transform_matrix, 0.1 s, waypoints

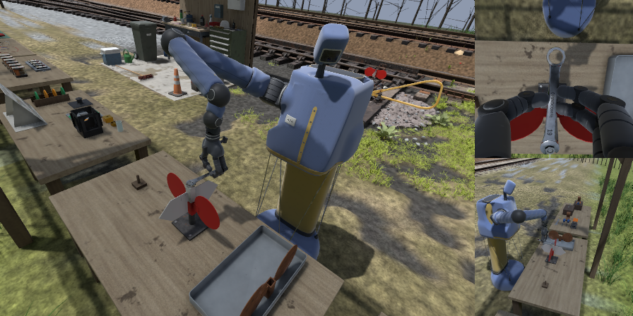R 602 -151 254, 0 0 -100, 5 100 0, 10, tips 0 -19 160, 15 14 161, -15 14 160. Base. Camera 1203 503 945, -63 -54 -56, -68 73 6
matrix: -0.999 0.046 0.004 0.602 0.046 0.999 0.004 -0.151 -0.003 0.004 -1.000 0.254; gripper: 0.010; thumb: 0.000 -0.019 0.160; index: 0.015 0.014 0.161; middle: -0.015 0.014 0.160
base: 0.000 0.000 0.000

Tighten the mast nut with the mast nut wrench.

matrix: -0.999 0.036 0.005 0.603 0.036 0.999 0.009 -0.147 -0.005 0.009 -1.000 0.256; gripper: 0.000; thumb: 0.000 -0.003 0.149; index: 0.015 0.002 0.154; middle: -0.015 0.002 0.153
